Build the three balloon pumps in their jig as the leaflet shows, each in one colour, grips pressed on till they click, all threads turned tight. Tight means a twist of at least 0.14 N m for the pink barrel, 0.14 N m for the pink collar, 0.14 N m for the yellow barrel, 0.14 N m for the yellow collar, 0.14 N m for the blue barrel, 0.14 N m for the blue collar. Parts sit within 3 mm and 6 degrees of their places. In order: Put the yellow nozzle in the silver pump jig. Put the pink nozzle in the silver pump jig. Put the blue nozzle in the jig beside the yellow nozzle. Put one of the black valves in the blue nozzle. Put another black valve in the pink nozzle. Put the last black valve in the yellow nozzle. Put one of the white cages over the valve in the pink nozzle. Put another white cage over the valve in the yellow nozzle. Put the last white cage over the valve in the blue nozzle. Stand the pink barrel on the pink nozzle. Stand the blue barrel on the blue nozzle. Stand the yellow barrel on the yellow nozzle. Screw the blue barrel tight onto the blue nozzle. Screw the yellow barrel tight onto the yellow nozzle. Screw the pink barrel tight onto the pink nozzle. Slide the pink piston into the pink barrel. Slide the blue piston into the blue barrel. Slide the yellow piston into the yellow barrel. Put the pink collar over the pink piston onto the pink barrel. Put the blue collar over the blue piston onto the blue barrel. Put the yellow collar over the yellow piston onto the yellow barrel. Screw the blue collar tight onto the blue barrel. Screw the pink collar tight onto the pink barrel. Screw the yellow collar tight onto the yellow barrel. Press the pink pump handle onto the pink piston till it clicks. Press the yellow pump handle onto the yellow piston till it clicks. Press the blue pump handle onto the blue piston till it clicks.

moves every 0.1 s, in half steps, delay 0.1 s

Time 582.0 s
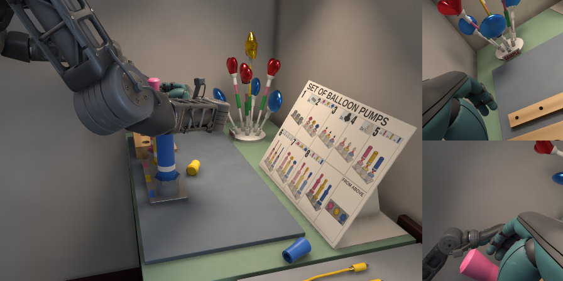C523 R460573507404498527527500596043t515518624i524576625m507576625r490540565e458546398 L441601565500600500410500456061t515491625i523416626m506415626r490460566e334535530

R560510487495482482500
R551514496493470468500
R535522501494460457500
R521530503497454452500
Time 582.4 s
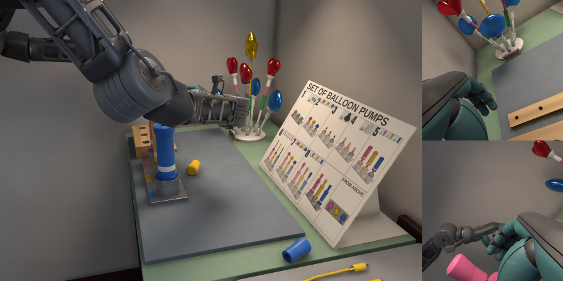C523 R472576504402513513513501599043t515518624i523576625m506576625r490540566e470538408 L441601565500600500410500456061t515491625i523416626m506415626r490460566e334535530

R513534506501452452500
R512534508504454451500
R512534508509454451500
R511534505512454452500e518456562
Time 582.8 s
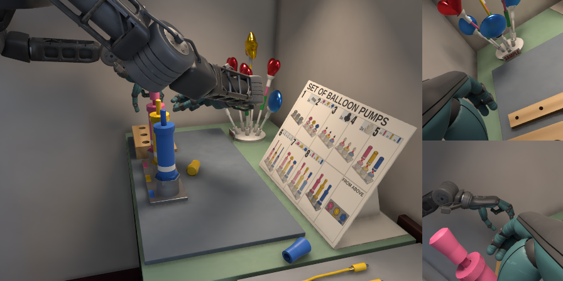C523 R475584504412545483481501598043t515518624i523576625m506576625r490540566e476529424 L441601565500600500410500456061t515491625i523416626m506415626r490460566e334535530

R507534504516454454500e520454550
R508536502520454454500e518458536
R508536502524454456500
R506538501526454460500
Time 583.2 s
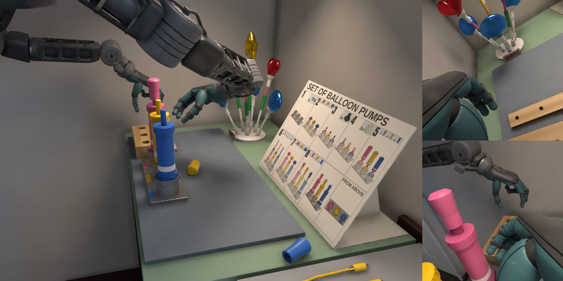C523 R478592504440573466451500587043t515518624i523576625m506576625r490540566e479521432 L441601565500600500410500456061t515491625i523416626m506415626r490460566e334535530

R504536500530454461500
R508536497534454463500
R510538494536454467500
R509538495538454472500
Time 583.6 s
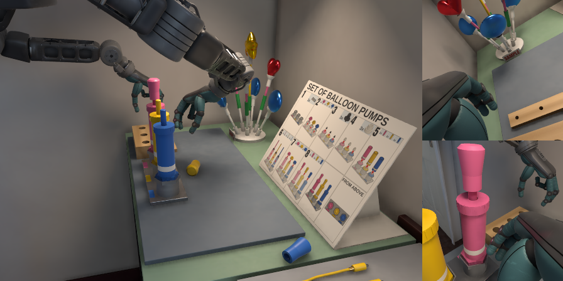C523 R480599504470590468428500570043t515518624i523576625m506576625r490540566e479521432 L441601565500600500410500456061t515491625i523416626m506415626r490460566e334535530

R509540495539454475500
R510540494542454478500
R510538494542456483500
R510534494538462485500
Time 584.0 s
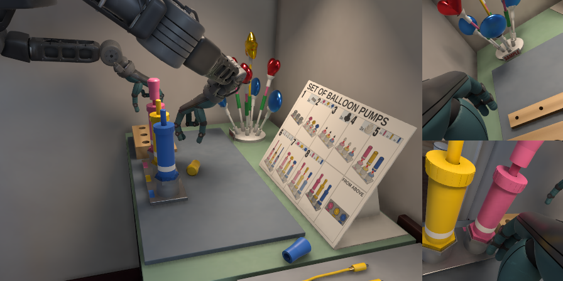C523 R484609503497600493408500539043t515518624i523576625m506576625r490540566e479525426 L441601565500600500410500456061t515491625i523416626m506415626r490460566e334535530

R509530495534468490500
R507530495526474493500
R505532498517484497500
R502532501508492497500
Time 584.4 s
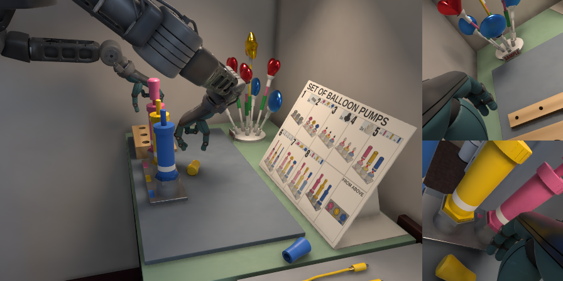C523 R485614503502599513402500520043t515518624i523576625m506576625r490540566e478527423 L441601565500600500410500456061t515491625i523416626m506415626r490460566e334535530

R500520500
hold
R501500498500500500500
hold
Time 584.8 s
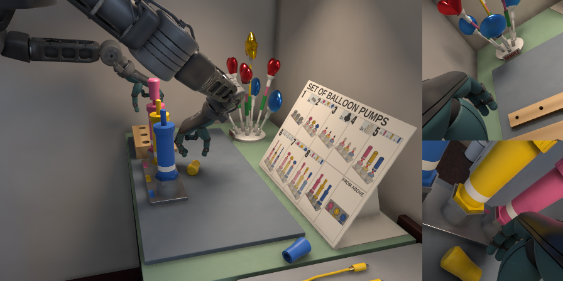C523 R486618503503599516401500517043t515518624i523576625m506576625r490540566e476528425 L441601565500600500410500456061t515491625i523416626m506415626r490460566e334535530

R500500500
R499506484
R499514466499500502500
R498524463
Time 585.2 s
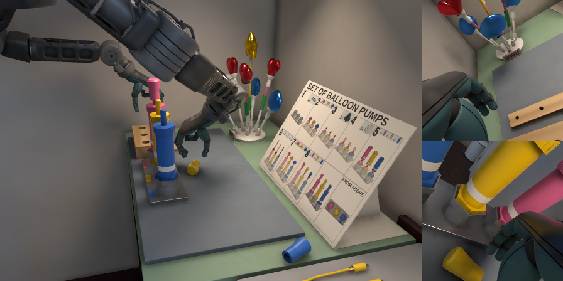C523 R485620500503599516401500517043t515518624i523576625m506576625r490540566e477529422 L441601565500600500410500456061t515491625i523416626m506415626r490460566e334535530

R498532477
R500532491
R499528497
R501516498
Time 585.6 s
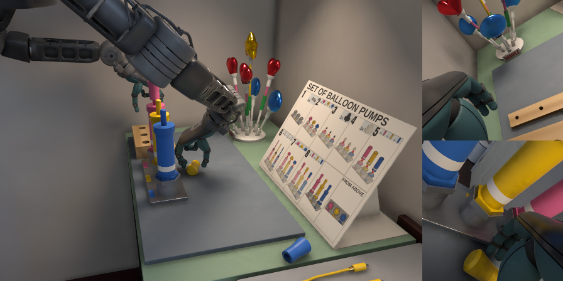C523 R485626497502599516401499517043t515518624i523576625m506576625r490540566e474531423 L441601565500600500410500456061t515491625i523416626m506415626r490460566e334535530

R500506500
hold
hold
Rt500503500i500496500m500497500
Rt500504500i500495500m500496500
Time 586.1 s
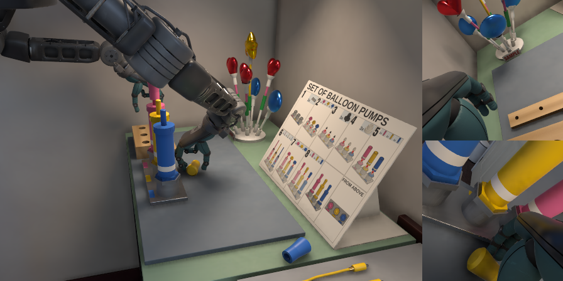C523 R485627497502599516401499517042t515518624i523575625m506575625r490540566e474531423 L441601565500600500410500456061t515491625i523416626m506415626r490460566e334535530

Rt500504500i500495500m500496500
Rt500504500i500495500m500496500
Rt500503500i500495500m500496500
Rt500503500i500495500m500496500
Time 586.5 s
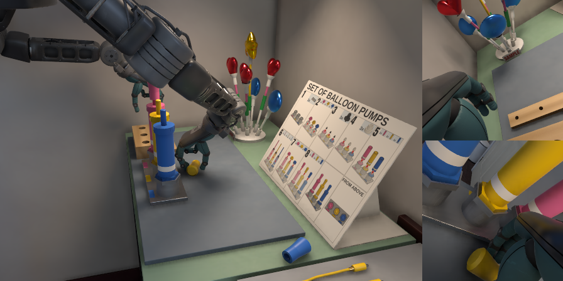C523 R485626497502599516401499517031t515523624i523568625m506570625r490540566e474531423 L441601565500600500410500456061t515491625i523416626m506415626r490460566e334535530

Rt500503500i500495500m500496500
Rt500501500i500499500m500496500
Rt500499500m500496500
Rm500496500
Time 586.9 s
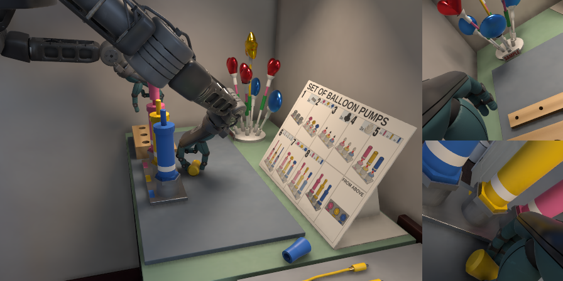C523 R485626497502599516401499517027t515523624i524567626m506565625r490540566e474531423 L441601565500600500410500456061t515491625i523416626m506415626r490460566e334535530

Rm500496500
Rt500504499i500497499m500499499
Rt501519496i499490498m500493497r500500498
Rt503532489i498484495m500487494r500500497
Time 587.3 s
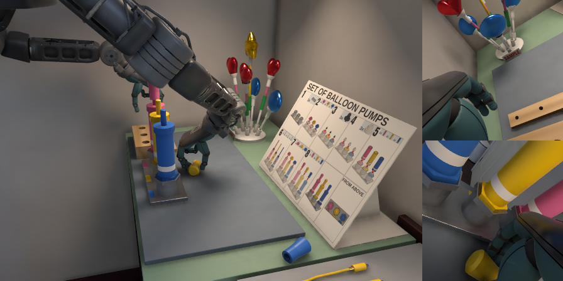C523 R485626497502599516401499517026t515523624i524565625m506563625r490540566e474531423 L441601565500600500410500456061t515491625i523416626m506415626r490460566e334535530

Rt504537485i497482493m499484492r500500497
R500484500i497481493m499484492r500500497
R500464500i497480493m499482492r500500497e522488473
R502434501r500500497e535480457
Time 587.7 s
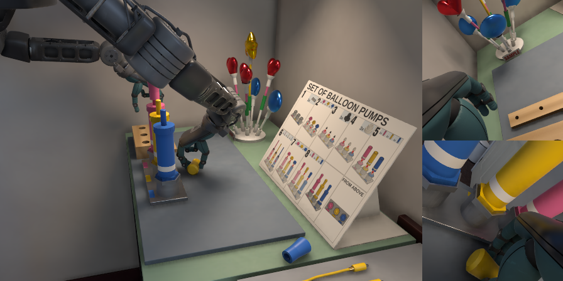C523 R485623497502599516401500517022t515527624i523565625m506563624r490540561e476530421 L441601565500600500410500456061t515491625i523416626m506415626r490460566e334535530

R502412501i498479492r500500497e538474450
R500388500499502502500e542466447
R498376499496504503500r500501497e542460451
R492374498484514505500e538456467
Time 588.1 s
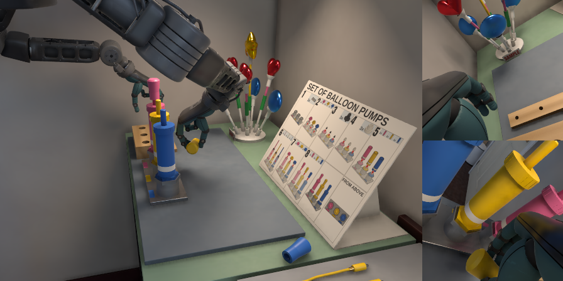C523 R485605497502599516402500518022t515527624i523565625m506562625r490541559e482526413 L441601565500600500410500456061t515491625i523416626m506415626r490460566e334535530

R486382497471528508500e534456485
R482408496460538514500r500501499
R481440493455542518500
R479460492454544522500
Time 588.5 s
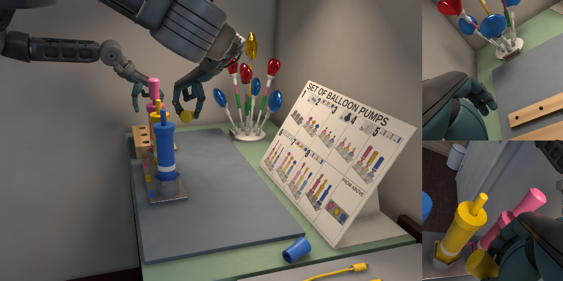C523 R483584495497600495407499537022t515527624i523565625m506562625r490542556e489517408 L441601565500600500410500456061t515491625i523416626m506415626r490460566e334535530

R479464492456544525500
R482464491457544528500
R483466489460544532500
R483466489463546535500
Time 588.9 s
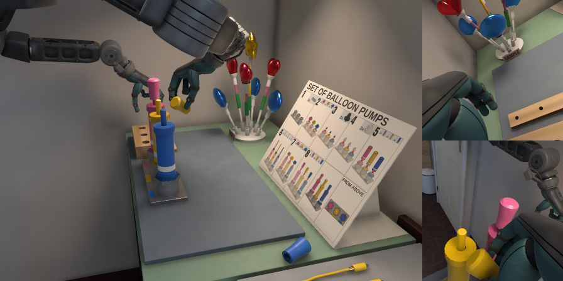C523 R478576493474592469423499564022t515527624i523565625m506562625r490542556e490516411 L441601565500600500410500456061t515491625i523416626m506415626r490460566e334535530

R482468487466546537500e499506479
R483468485470544539500
R486468484473544542500
R484468483476544544500
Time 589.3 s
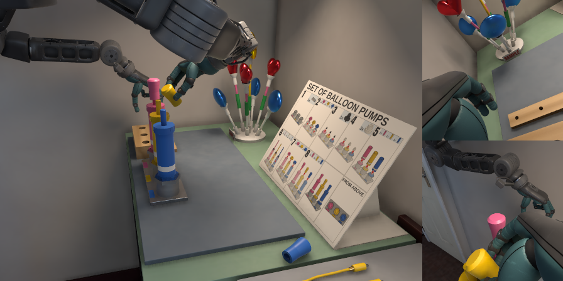C523 R473568490441572464447499585022t515527624i523565625m506562625r490542556e489517407 L441601565500600500410500456061t515491625i523416626m506415626r490460566e334535530

R482470482478544545500
R482470482482542545500
R484474483487540545500e477522438
R485478486492534539500
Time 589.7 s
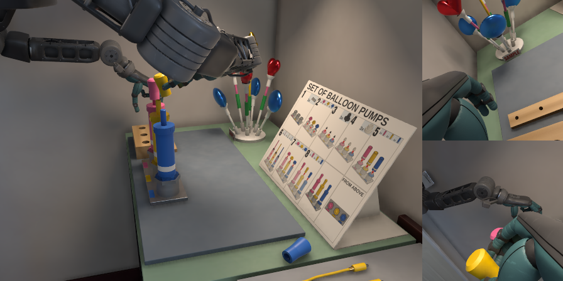C523 R468561487413545478475500597022t515527624i523565625m506562625r490542556e486522396 L441601565500600500410500456061t515491625i523416626m506415626r490460566e334535530

R486486487495528533500
R491504491498518521500
R495526496499510511500
R500526500500504504500
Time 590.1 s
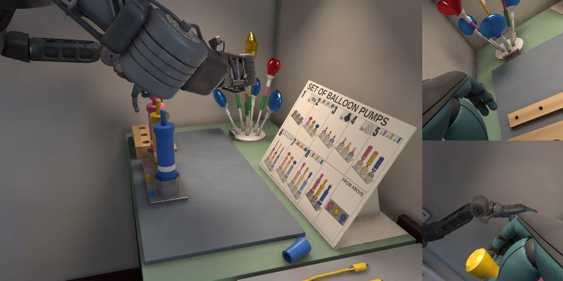C523 R466560485404526493493500600022t515527624i523565625m506562625r490542556e480527386 L441601565500600500410500456061t515491625i523416626m506415626r490460566e334535530

hold
hold
hold
R500502500t504539483i497478491m499481491r500501500
R500506500t504540482i497477491m499481490
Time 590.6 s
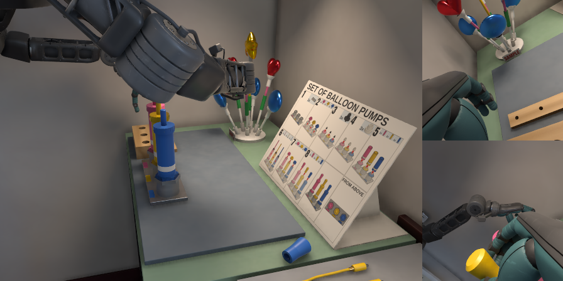C523 R466562485403525494493499600022t515527624i523565625m506562625r490542556e480527387 L441601565500600500410500456061t515491625i523416626m506415626r490460566e334535530

R500510500
R497512501m502482491
R497512501
R500512500
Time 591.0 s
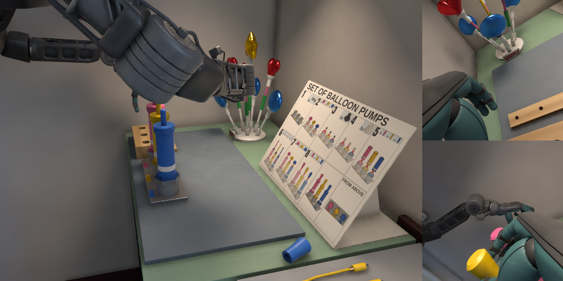C523 R466564485403525494493500600022t515526624i521565625m503561624r490543556e479528387 L441601565500600500410500456061t515491625i523416626m506415626r490460566e334535530

R502512501498498499500
R500512500
R499512502
R500514500
